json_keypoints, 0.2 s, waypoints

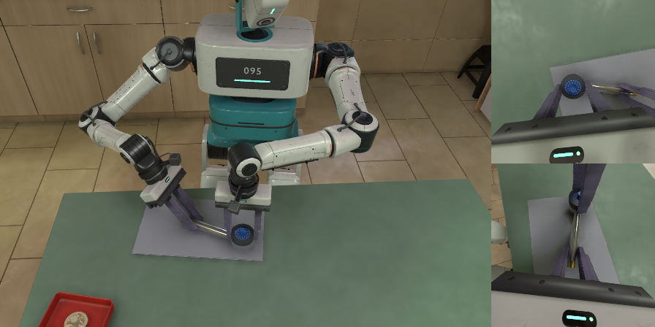R 457 -132 24, 18 54 -82, 95 -32 -1, 23. L 500 2 47, 0 0 -100, -2 -100 0, 59. Base. Camera 1171 42 926, -73 -4 -69, -7 100 1
{"right": {"points": [435.5, -197.2, 122.7, 436.3, -125.2, 24.3, 477.3, -139.1, 24.0]}, "left": {"points": [500.7, 1.8, 167.3, 499.6, -37.6, 47.4, 501.2, 40.9, 47.2]}, "base": [0.0, 0.0, 0.000]}

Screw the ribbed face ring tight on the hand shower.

{"right": {"points": [436.3, -197.8, 122.6, 423.5, -121.7, 24.3, 490.5, -143.0, 24.1]}, "left": {"points": [500.0, 1.7, 167.2, 497.2, -48.1, 47.3, 501.8, 51.3, 47.1]}, "base": [0.1, 0.0, 0.000]}
